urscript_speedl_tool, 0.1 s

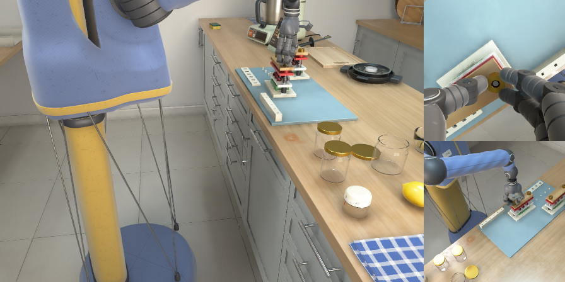R 309 430 1461, 0 100 0, -56 1 -83, 15, tips 0 -20 176, 15 17 177, -15 17 177. Base. Camera 1518, 0 48 87, 100 0 0

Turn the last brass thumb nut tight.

speedl(in_tool([0.000, 0.000, 0.000, 0.00, -0.01, 1.76]), a=5)
rq_move(255)
set_thumb([0.000, 0.000, 0.000])
set_index([0.000, 0.000, 0.000])
set_middle([0.000, 0.000, 0.000])
set_base([0.000, 0.000, 0.00])
